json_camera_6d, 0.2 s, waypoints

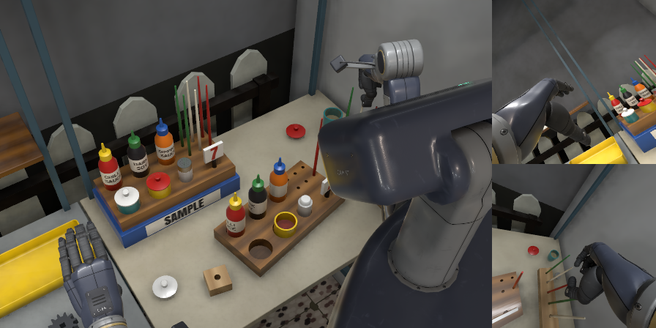R 257 -151 1206, -1 60 80, 1 -80 60, 12, tips 17 28 107, 18 66 108, 6 44 74, -10 41 66, -22 39 59. L -256 162 946, -35 -26 90, 20 92 35, 96, tips 15 12 123, 21 -106 124, 4 -106 125, -13 -107 122, -28 -104 102. Base. Camera 1070, 0 -66 -75
{"right": {"position": [0.257, -0.151, 1.206], "rotation": [-1.000, -0.019, 0.000, 0.015, -0.799, 0.601], "gripper": 0.012, "thumb": [0.017, 0.028, 0.107], "index": [0.018, 0.066, 0.108], "middle": [0.006, 0.044, 0.074], "ring": [-0.010, 0.041, 0.066], "little": [-0.022, 0.039, 0.059]}, "left": {"position": [-0.256, 0.162, 0.946], "rotation": [0.917, -0.297, 0.266, 0.197, 0.917, 0.346], "gripper": 0.096, "thumb": [0.015, 0.012, 0.123], "index": [0.021, -0.106, 0.124], "middle": [0.004, -0.106, 0.125], "ring": [-0.013, -0.107, 0.122], "little": [-0.028, -0.104, 0.102]}, "base": [0.000, 0.000, 0.000]}

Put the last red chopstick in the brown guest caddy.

{"right": {"position": [0.288, -0.154, 1.216], "rotation": [-0.997, -0.067, 0.043, 0.079, -0.785, 0.614], "gripper": 0.012, "thumb": [0.017, 0.028, 0.107], "index": [0.018, 0.066, 0.108], "middle": [0.006, 0.044, 0.074], "ring": [-0.010, 0.041, 0.066], "little": [-0.021, 0.039, 0.060]}, "left": {"position": [-0.256, 0.162, 0.946], "rotation": [0.917, -0.298, 0.266, 0.197, 0.917, 0.346], "gripper": 0.096, "thumb": [0.015, 0.012, 0.123], "index": [0.021, -0.106, 0.124], "middle": [0.004, -0.106, 0.125], "ring": [-0.013, -0.107, 0.122], "little": [-0.028, -0.104, 0.102]}, "base": [0.000, 0.000, 0.000]}
